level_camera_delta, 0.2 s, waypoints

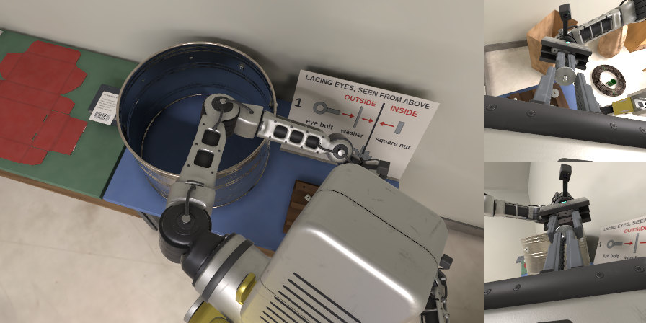R 372 901 241, -60 -50 63, 73 0 69, 6. L 357 887 257, 60 50 -62, -72 0 -69, 31. Base. Camera 1117, 1 91 41, 100 -1 0

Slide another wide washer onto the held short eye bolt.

R500500500500500500494 L500500500500500500512 B500500500
